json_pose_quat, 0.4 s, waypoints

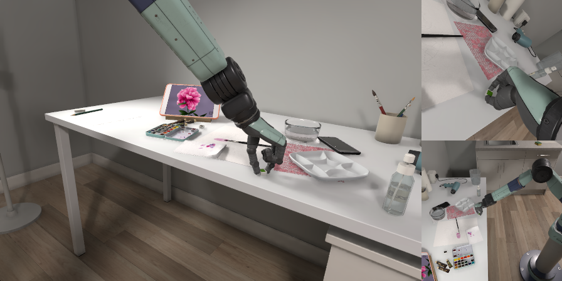R 623 324 755, 0 0 -100, 100 4 0, 3, tips 15 34 124, 16 60 125, 6 44 73, -10 40 65, -21 39 59. Camera 390 -219 1019, 18 93 -33, 98 -17 4
{"arm": {"position": [0.623, 0.324, 0.755], "rotation": [0.000, -0.695, -0.719, -0.002], "gripper": 0.003, "thumb": [0.015, 0.034, 0.124], "index": [0.016, 0.060, 0.125], "middle": [0.006, 0.044, 0.073], "ring": [-0.010, 0.040, 0.065], "little": [-0.021, 0.039, 0.059]}}

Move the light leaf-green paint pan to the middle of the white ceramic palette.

{"arm": {"position": [0.626, 0.324, 0.783], "gripper": 0.000, "thumb": [0.017, 0.046, 0.121], "index": [0.017, 0.050, 0.122], "middle": [0.006, 0.044, 0.069], "ring": [-0.010, 0.040, 0.061], "little": [-0.020, 0.039, 0.055]}}
